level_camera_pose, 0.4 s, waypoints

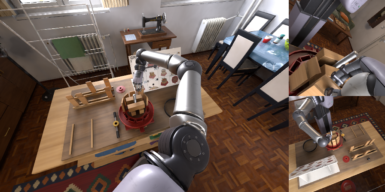R -28 487 420, 2 99 -11, -32 -10 -94, 4, tips 12 30 104, 19 47 105, 6 47 105, -8 32 49. Base. Head -46 53. Camera 684, 0 80 60, 100 0 0
R493622355502599489468490406004t500500500i500500500m500500500r500500500 B500500500 E500500

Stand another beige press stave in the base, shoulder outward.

R491624354507599492467495406000t501512496i499495498m499494497
